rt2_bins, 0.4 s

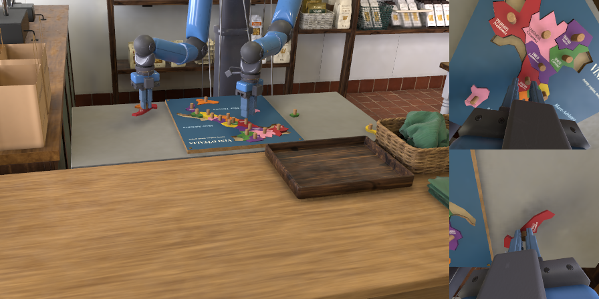R 296 -505 41, 0 -1 -100, 14 -99 1, 12. L 480 -170 44, 0 0 -100, 43 -90 0, 26. Base. Camera 2025 -867 719, -84 33 -44, 35 94 4

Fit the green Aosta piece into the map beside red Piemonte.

0 143 165 138 129 128 48 254 116 177 129 128 128 128 153 128 128 128
